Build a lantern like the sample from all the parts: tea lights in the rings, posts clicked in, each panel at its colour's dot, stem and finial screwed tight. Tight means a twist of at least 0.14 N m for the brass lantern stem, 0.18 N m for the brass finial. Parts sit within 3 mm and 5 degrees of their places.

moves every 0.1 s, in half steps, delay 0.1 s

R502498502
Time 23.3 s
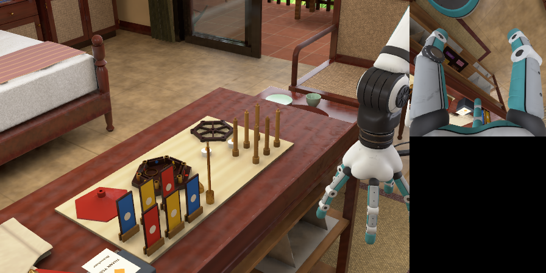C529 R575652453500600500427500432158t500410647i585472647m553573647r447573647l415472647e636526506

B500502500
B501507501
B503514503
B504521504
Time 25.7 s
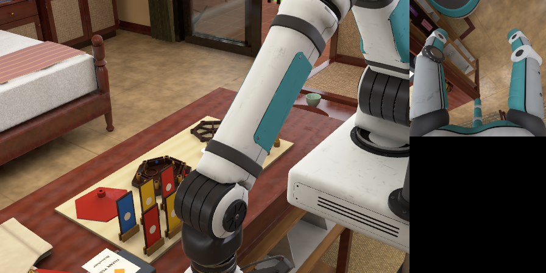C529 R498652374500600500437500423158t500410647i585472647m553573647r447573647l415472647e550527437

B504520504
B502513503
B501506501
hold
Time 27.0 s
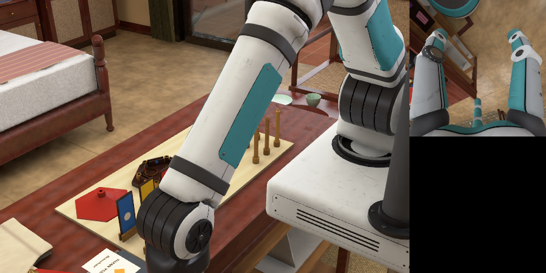C529 R488652367500600500437500422158t500410647i585472647m553573647r447573647l415472647e539527429

hold
hold
hold
hold
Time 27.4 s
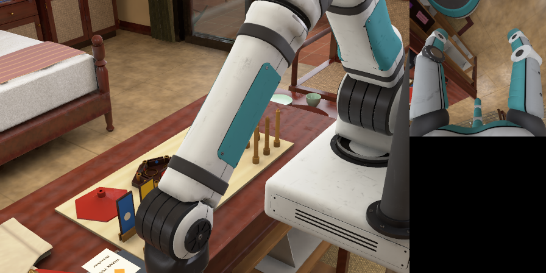C529 R489652367500600500438500422158t500410647i585472647m553573647r447573647l415472647e539527429

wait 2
Ri504499498l496499498
Ri512496494l488496494
Ri513496493l487496493
Ri517494490l483494490
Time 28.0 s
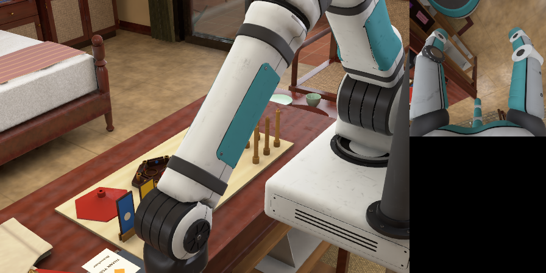C529 R489652367500600500437500422158t500410647i592470644m553573647r447573647l408470644e539527429

Ri513496491l487496491
Ri512496491l488496491
Ri509497492l491497492
hold
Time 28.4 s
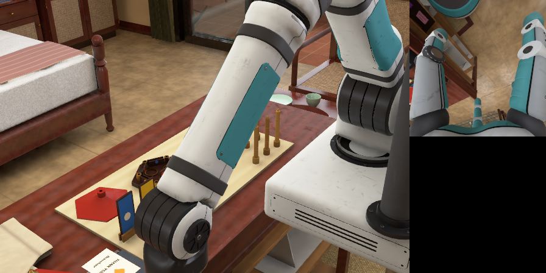C529 R489652367500600500437500422158t500410647i607465634m553573647r447573647l393465634e539527429

R499500506t500501500m499499500r501499500
R499500518500502500500t500505500m497496500r503496500
R500500535500504500500t500508500m495494500r505494500
R502498557500508500500t500510500m494492500r506492500
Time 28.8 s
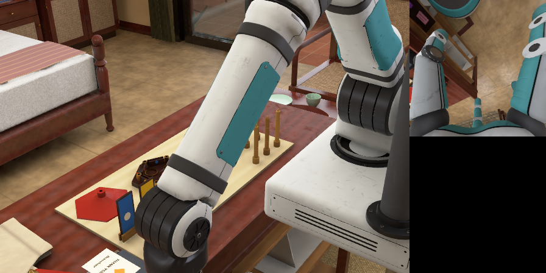C529 R489652368500600500437500422158t500412647i613463629m552571647r448571647l387463629e539526430

R502496580500512500500t500510500m494492500r506492500
R502494598500514500500t500508500m494491500r506491500
R502494608500516500500t500506500m494491500r506491500
R502494612500516500500t500505500m494491500r506491500
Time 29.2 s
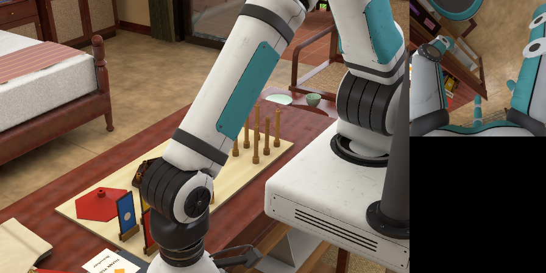C529 R489650387500600500430500429132t500425647i613463629m543560647r457560647l387463629e543519441

R502494612500516500500t500506500m494491500r506491500
R502496612502518498500t500507500m494491500r506491500
R502496612502518498500t500508500m493491500r507491500
R502496612500516500500t500508500m493491500r507491500
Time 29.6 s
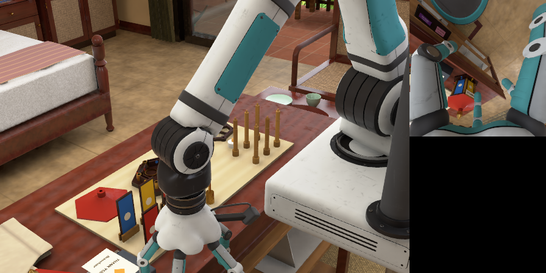C529 R490649408500600499422499437112t500432647i613463629m537550647r463550647l387463629e548516450

R502496612500516500500t500508500m493491500r507491500
R502496612502516500500t500508500m493491500r507491500
R502498612502516498500t500508500m493490500r507490500
R502498612502518498500t500509500m493490500r507490500
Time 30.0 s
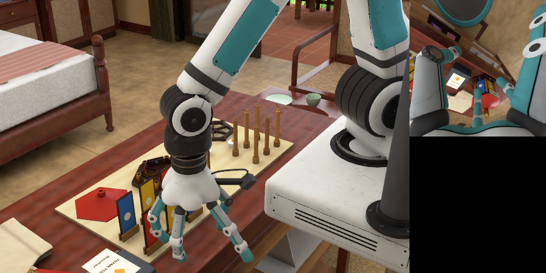C529 R491647436499600499414499449085t500443647i613463629m528539647r472539647l387463629e555512461

R500500612502518500500t500510500m493490500r507490500
R500500612502516500500t500511500m493491500r507491500
R502500612502516498500t500511499m496495499r504495499
R500500612502516498500t500511499m497496499r503496499
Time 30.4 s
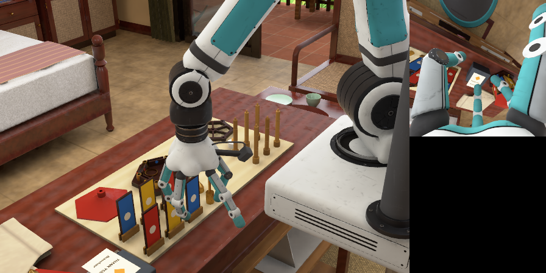C529 R491647457499600499409499459062t500454647i613463629m521529647r479529647l387463629e558512465

R500502612502516500500t500511500
R500502612502518500500t500501499i500500501m499498499r501498499l500500501
R500502612502518498500t500508497i497501503m494492497r506492497l503501503
R498504611502516498500t500502500i500500501m500500501r500500501l500500501
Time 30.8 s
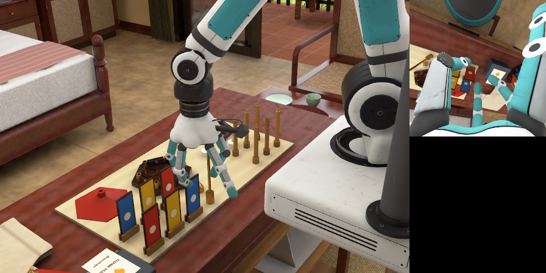C529 R492646481499600499404499471048t500465646i613463628m518525646r482525646l387463628e557512470

R498506611502516500500m501501501r499501501
R500506612502516500500t500501502
R500508612502516498500t500503499i500500499m498498499r502498499l500500499
R499510614502518498500t500502500i501500499m501501500r499501500l499500499
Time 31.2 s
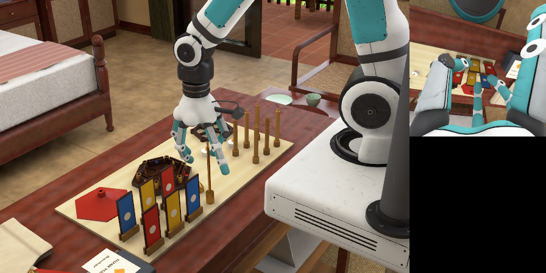C529 R493647505499600499401499483044t500468646i612463630m517524646r483524646l388464630e553513477

R497510613502518498500
R497512613502516500500
R497514613502516500500
R500518612502516498500
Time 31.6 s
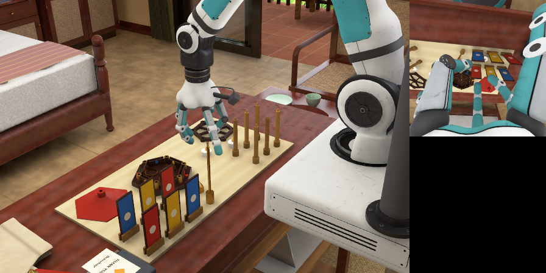C529 R493649529499600499400499496044t500470646i613463629m518524646r482524646l387463629e547517488

R500520612502516498500
R500522612502516500500
R500524612502516500500
R498528611502516500500
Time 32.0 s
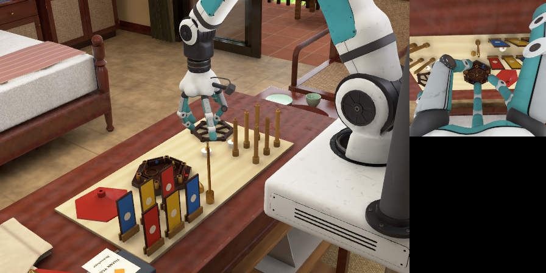C529 R494653553500600499400500508045t500470646i613463629m518525646r482525646l387463629e542524501

R498532609502516500500
R500538608502516500500
R501544606502516500500
R500550602502516500500
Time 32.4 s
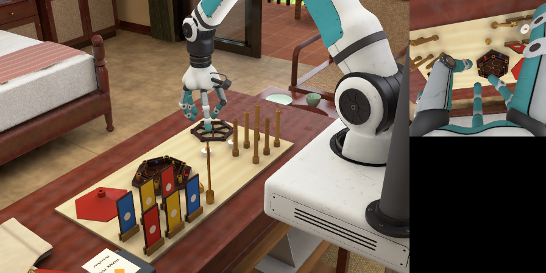C529 R495660580499600499402500522045t500470646i613463629m518525646r482525646l387463629e537538520

R498556597502514500500
R499564593500512500500
R498574587500512500500
R496586575502512500500
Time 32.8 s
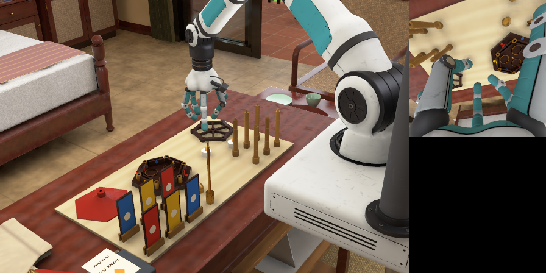C529 R496673600500600499405500532045t500470646i613463629m518525646r482525646l387463629e534556534

R497594562502510500500
R498594544502506500500
R497588528
R495566515502502500500
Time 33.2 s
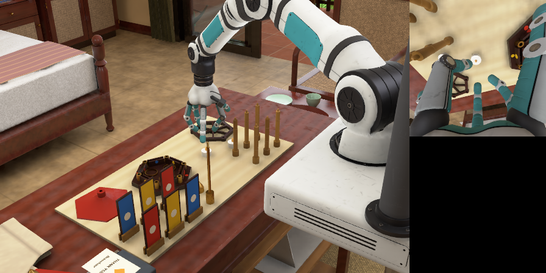C529 R496692611500600499407500538045t500470646i613463629m518525646r482525646l387463629e533575542

R494544509
R495524505
R497512504
hold
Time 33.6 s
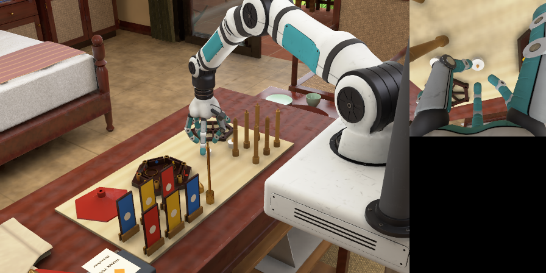C529 R496699612500600500408500538045t500470646i613463629m518525646r482525646l387463629e532580543

hold
hold
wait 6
R497514504
R497526506
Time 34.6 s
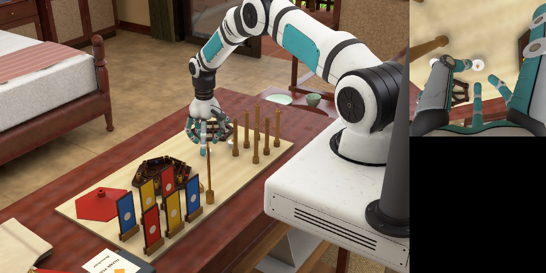C529 R496699612500600500408500538045t500470646i613463629m518525646r482525646l387463629e532579543

R497540506
R497546506
R497542504
R497528506
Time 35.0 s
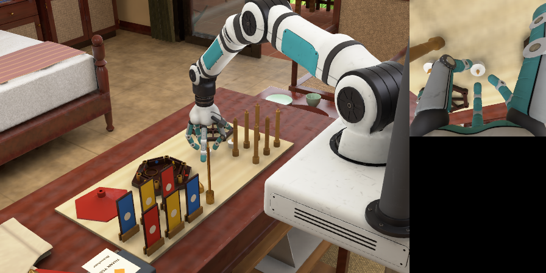C529 R496706612500600500408500538045t500470646i613463629m518525646r482525646l387463629e532585544

R497516506
hold
hold
R495504503t500501500m499499500r501499500
Rt500504500m497496500r503496500
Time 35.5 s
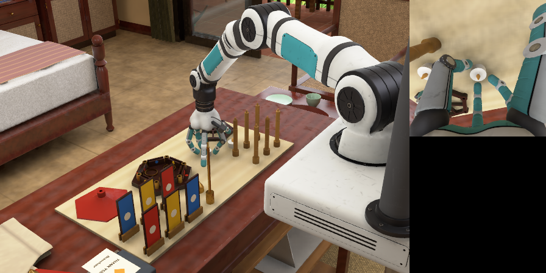C529 R496710613500600500408500538045t500470646i613463629m518525646r482525646l387463629e532588544

Rt500504500
Rt500504500m497496500r503496500
Rt500504500m497496500r503496500
Rt500504500m497496500r503496500
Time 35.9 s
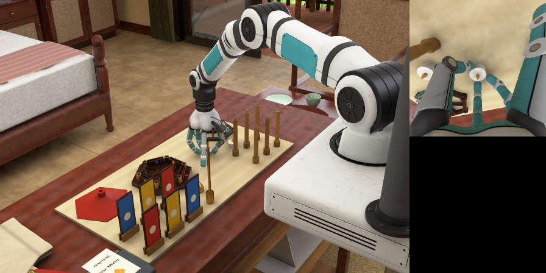C529 R496710613500600500408500538036t500474646i613463629m515521646r485521646l387463629e531588544

Rt500504500m497496500r503496500
Rt500501500m499499500r501499500
Rt500509495i497501503m495493496r505493496l503501503
Rt500519489i495501504m490486490r510486490l505501504
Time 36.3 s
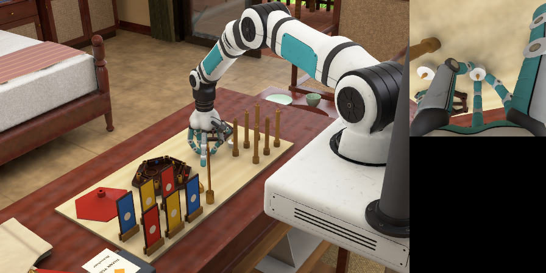C529 R496710613500600500408500538030t500477647i613464629m514519647r486518647l387464629e531588544

Rt500525484i494502505m486481486r514482486l506502505
Rt500523485i494502505m487482487r513482487l506502505
Rt500523486i494502505m487483488r512483488l506502505
Ri494502505l506502505
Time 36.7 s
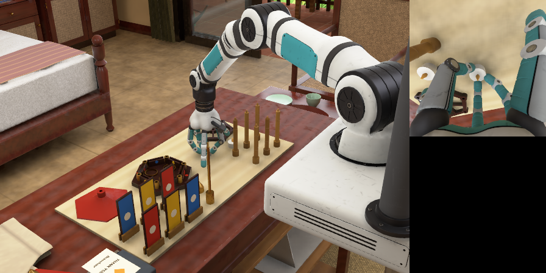C529 R496710613500600500408500538027t500478645i606465634m513517646r487518646l394465634e531588544

Ri494502504l506502504
Ri494502504l506502504
Ri494502504l506502504
R497506506i493502504l507502504
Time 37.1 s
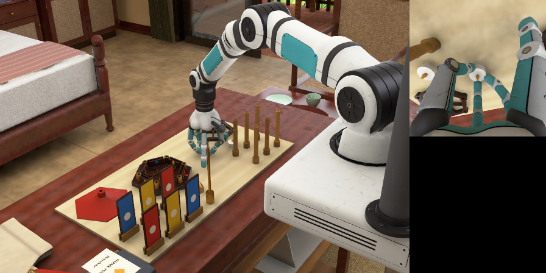C529 R496710613500600500408500538027t500478645i599468639m513517646r487518646l401468639e531588544

R495508507i493502504l507502504
Ri494502503l507502504
Ri495502503l505502503
hold
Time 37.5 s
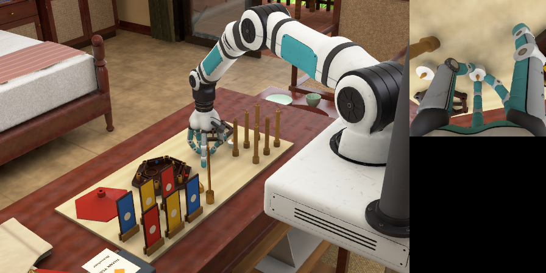C529 R495710613500600500408500538027t500478645i591470644m513517646r487518646l409470645e531589544

hold
R497494504
R495482503
R487464495
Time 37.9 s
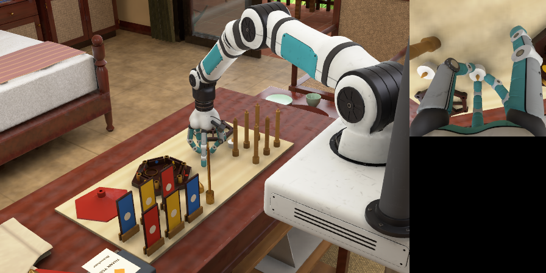C529 R495708613500600500408500538027t500478645i589471645m513518646r487518646l411471645e531588544

R477454483502498502500
R459452468503496507500
R444458453501494508500
R433470443500492510500
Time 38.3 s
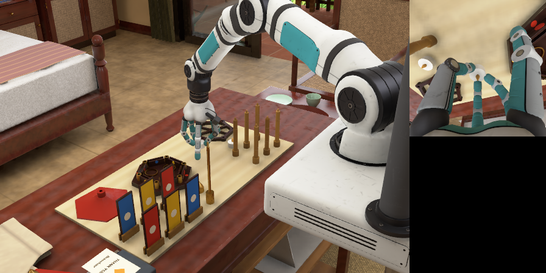C529 R487697605495600501407495536027t500478645i589471645m513518646r487518646l411471645e529574539

R430482438502492511500
R430496438502494511500
R432510441502494511500
R444528453502494509500
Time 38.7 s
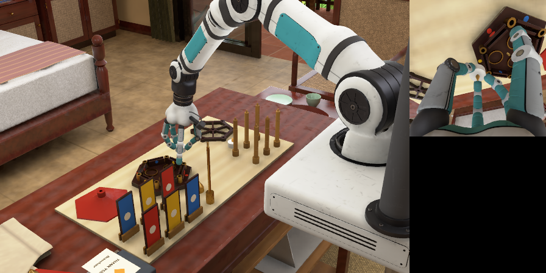C529 R474695593488599503406488531027t500478645i589471645m513518646r487518646l411471645e525568534

R459538466501496506500
R477538482499498504500
R489530496500498502500
R495518503
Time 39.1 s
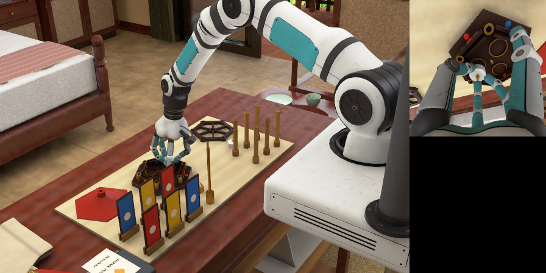C529 R467701586484599504406484529027t500478645i589471645m513518646r487518646l411471645e520570531

R497508504
hold
hold
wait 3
R496506501502500500500
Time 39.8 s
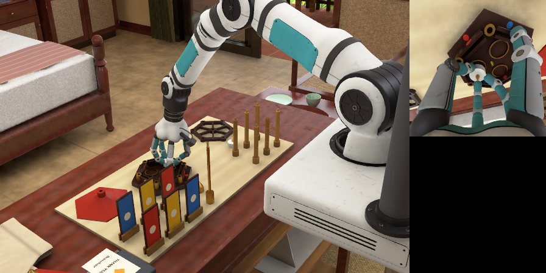C529 R467702586484599503405484528027t500478645i590471645m513518646r487518646l411471645e520571531

R494510499
R494510499
R496512499
R498514500
